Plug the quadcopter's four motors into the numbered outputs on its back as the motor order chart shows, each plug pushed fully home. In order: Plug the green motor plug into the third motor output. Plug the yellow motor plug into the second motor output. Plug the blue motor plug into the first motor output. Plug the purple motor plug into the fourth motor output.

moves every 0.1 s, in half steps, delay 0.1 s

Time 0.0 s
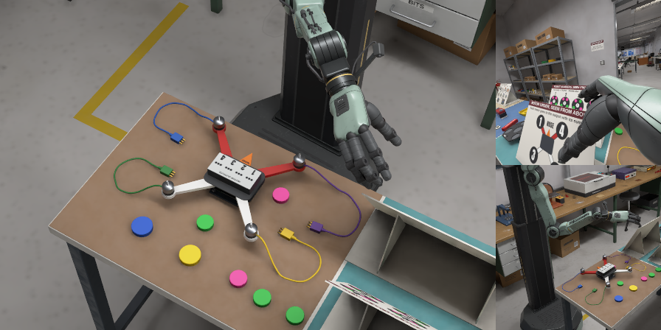C555 R577841492564561454467468411115t519487648i527625649m505626650r484626645e539852625

hold
Rm500498500
Ri497500500m500477498r500488501
Ri495500500m501448482r500451492
Ri493500499m502435455r502430465
Rm502453449r503440438
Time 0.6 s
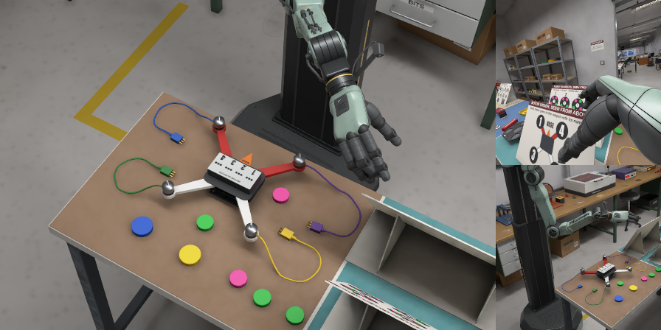C555 R577841492564561454467468411099t519487648i524624649m506586640r483593643e539852625

Rm502479464r504471444
Rm501495486
Rm500498492r500500491
Ri500501500m500500494r500500498
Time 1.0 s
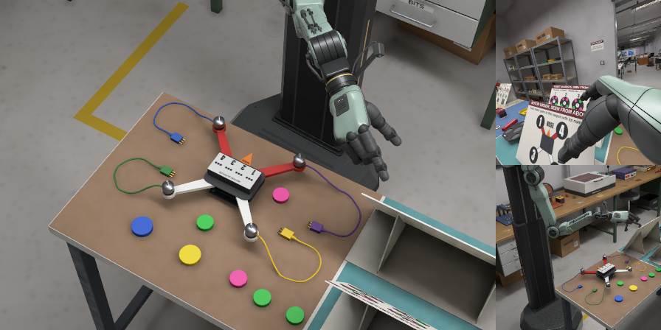C555 R577841492564561454467468411080t520487647i520621650m508552595r487548581e539852625

R492500503t500503501i500497500
R479500507503502501500t500507501i500494500
R462500512505504502500t500510501i500491500
R445500518507504502500t500511500i500490500
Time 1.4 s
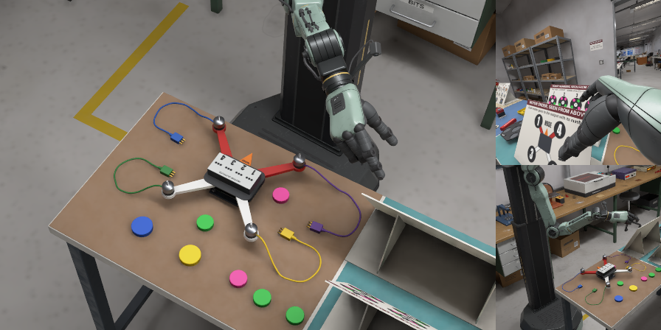C555 R574841493563562454466469411073t520492649i520616650m508553590r487548580e539852625

R426502525510504503500t500510500i500490500
R411504530510504505500t500510500i500489498
R401506532508504504500t500510500i500489492
R397510533510506503500t500510495i501490486
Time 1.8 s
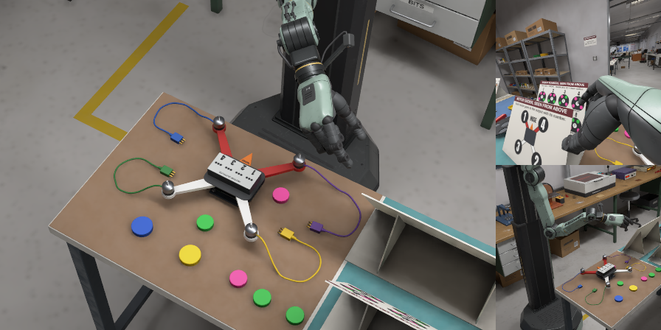C555 R557841500560566456463474411053t520505649i520602649m508553590r487548580e536853629

R395514534510506505500t500511488i501491483
R395518534510504505500t501510484i502491488
R397522533510504503500t501507487i502491494
R397526533510506505500t501507491i501490499
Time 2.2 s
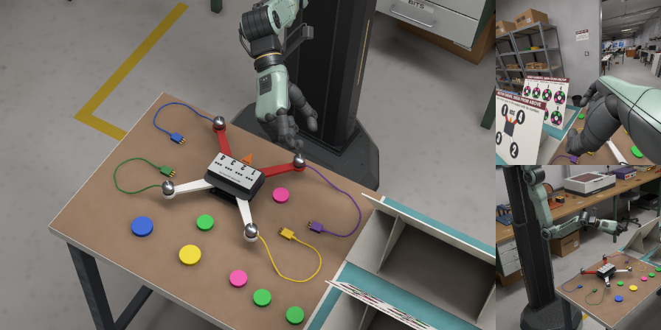C555 R534845508557571458460479411032t521519635i522588631m508553590r487548580e533854632

R397530533510506505500t501508495i500495500
R399532532510506505500t501510497i500496500
R401536532510506505500t500498501i500499499
R403540531510504505500t500500499i501494499m500500498r500500498
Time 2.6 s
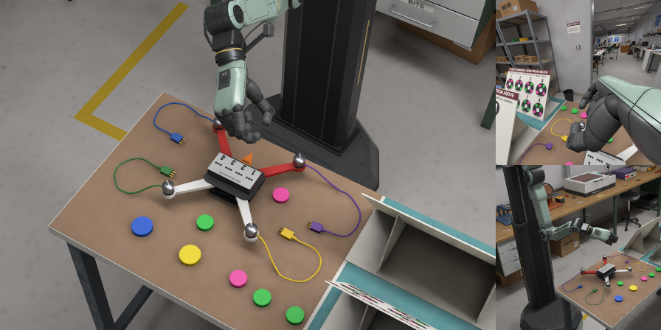C555 R511852516553575461457484411019t522529629i523581630m508553590r487548580e529854634

R403544531510504505500t500501500i500499500m501500500r500500499
R405544530510506505500t501505499m500500501
R405544530510506505500t501505500m500500501r500500501
R403542531510506505500t500501499i500499499
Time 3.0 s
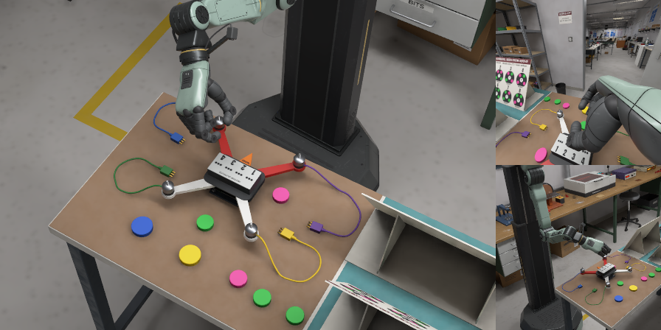C555 R490861523550579464454489412017t522530629i523579630m508552590r487548579e525853633

R401538532510506505500t500504498i501495498m500500496r500501497
R403536531510506505500t499500500i500501500m499500500r499500500
R408530529510506505500t500501501m500500501r500500501
R420522525510506505500
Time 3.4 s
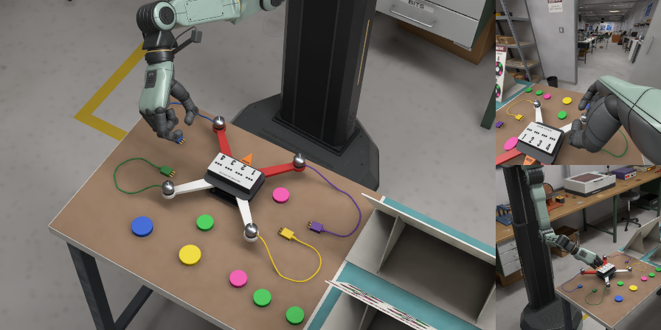C555 R468870531547582468451495413013t522533628i524578629m508552588r486549578e517851631

R433514520508506505500
R445510518508506505500
R459506515508504505500
R471500508508502504500
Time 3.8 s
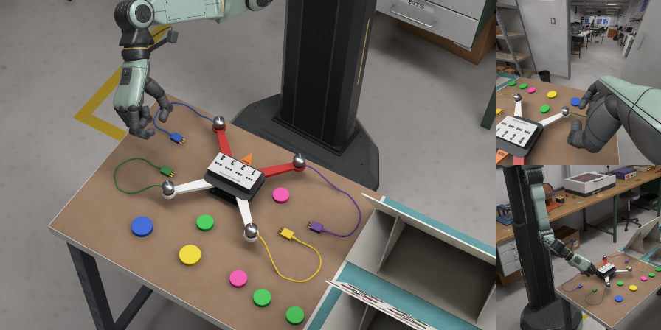C555 R454873536544585471447499415014t522533629i523580630m508552590r487548580e510849628

R484500504505502502500
hold
hold
hold
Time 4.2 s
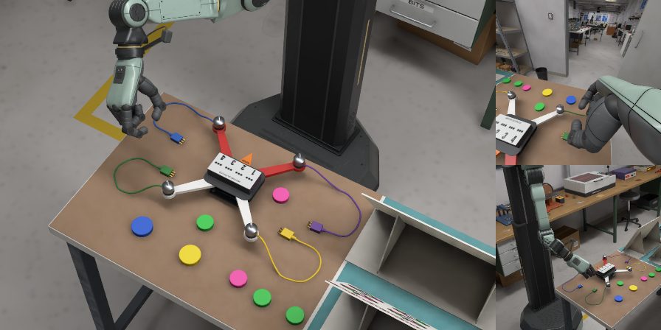C555 R451874537542587474447500416014t522533629i523580630m508552590r487548580e507848627

R501504502
R500514500e501516502
R500528500e500532500
R500540500e500542500
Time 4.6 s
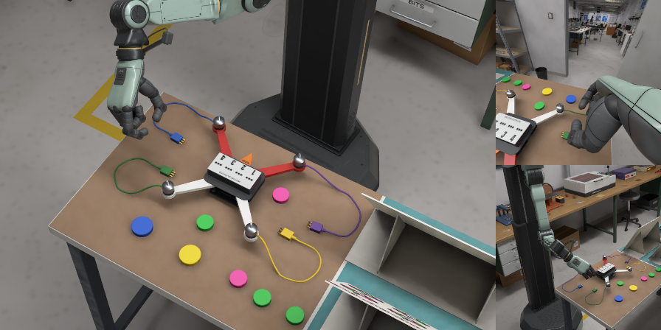C555 R451876537542587474446500416014t522533629i523580630m508552590r487548580e508849627

R500550500e501542502
R500550500e501542502
R500546500e501542502
R500540500e500542500
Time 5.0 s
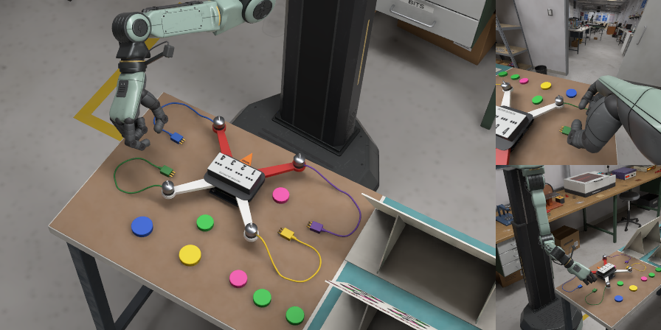C555 R451887537542587474446500416014t522533629i523580630m508552590r487548580e508859628

R500542500e500542500
R500540500e500542500
R500542500e500542500
R500540500e500542500
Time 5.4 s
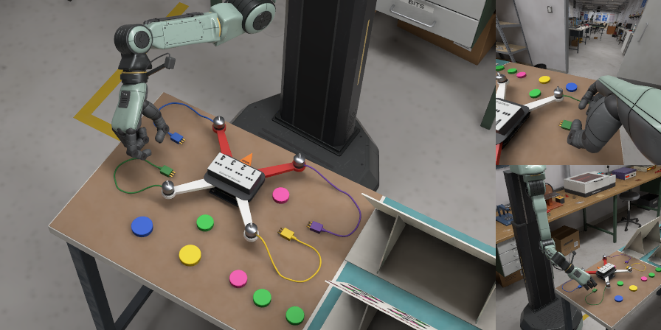C555 R451896537542587474446500416014t522533629i523580630m508552590r487548580e508868628

R500540500e500542500
R500534500e500540500
R500522500e497534499
hold
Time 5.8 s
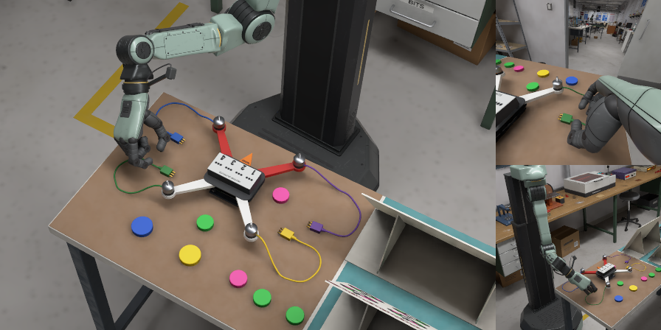C555 R451904537542587474446500416014t522533629i523580630m508552590r487548580e508877628

hold
hold
hold
R502504499
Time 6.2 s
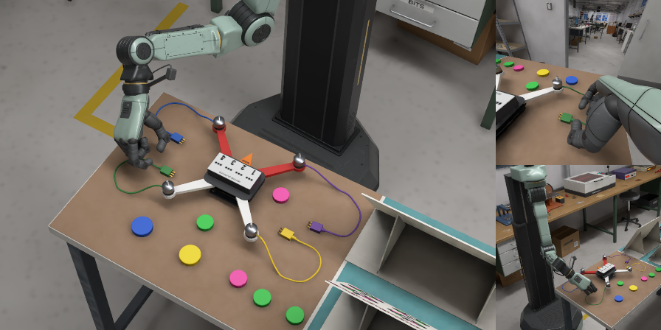C555 R451904537542587473446500416014t522533629i523580630m508552590r487548580e507879627

R506512494
R511522490t500502500i500499501
R513528489t500505500i500496501
R512528491500498500500i500495500
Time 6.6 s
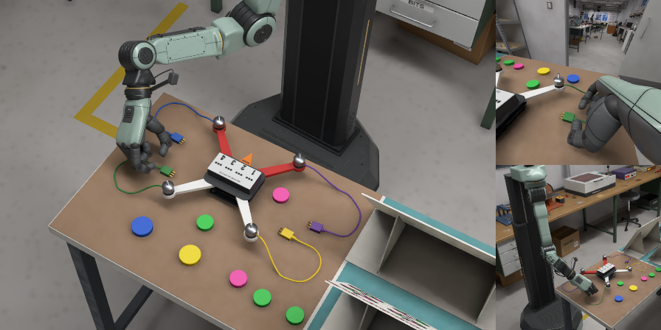C555 R452908536542587474447500415013t522533629i523580631m508552590r487548580e508880627

R507522495i501495500
R504516499i501495500
R502510499t500501500i501495500
Rt500502500i500495500
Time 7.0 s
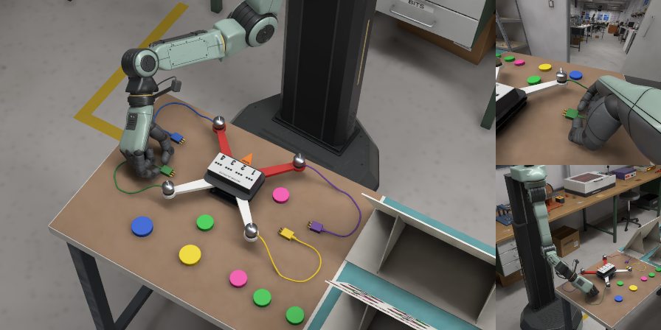C555 R454912535543587474447500415006t522538629i524573631m508552590r487548580e510880628

R500502500t500498499i500499499
Rt500502498i500497498m500500498r500500498
Rm500500497r500500497
Rt501503499i501496499m500500496r500500496
Rt501504499m500500496r500500496
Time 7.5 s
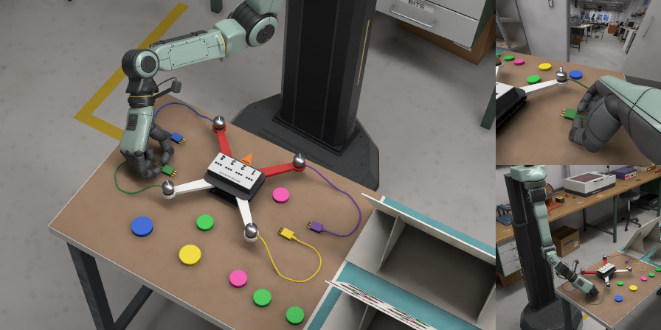C555 R454913535542587474447500415005t522538628i524571630m508553588r487549578e510880628

Ri501496499m500500496r500500497
Ri500495498m500500496r500500497
Rt500505498m500500496r500500497
Rm500500496r500501497
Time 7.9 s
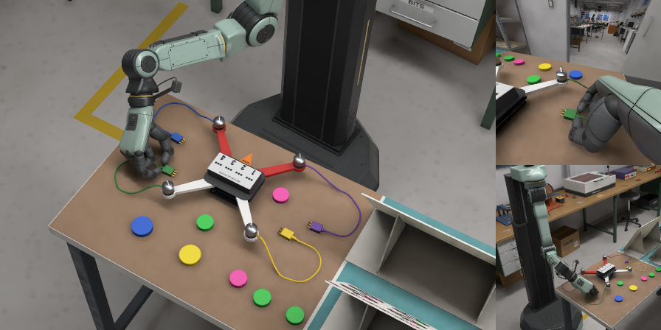C555 R454912535542587474447500415005t522538629i524571631m508553583r487549574e510880628

Rm500500496r500501497
R500502500
Ri501495498m500501497r500501497
hold
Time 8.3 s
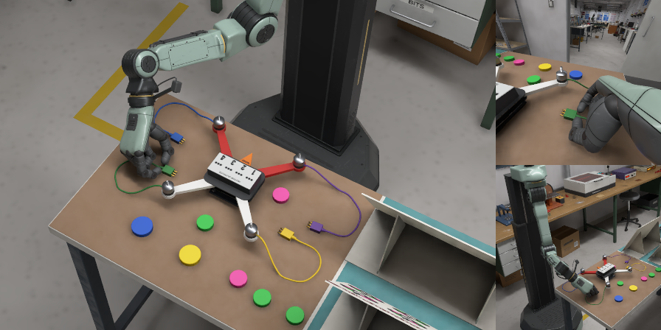C555 R454912535542587474447500415005t522538629i524571631m508553578r487550570e510880628

R500500500498498501500t500507497i501493497r499501498
R502490499496494508500t500508497r499501499
R504476501495488517500t500507498
R509456501492482526500t501505498i501495497r500501499
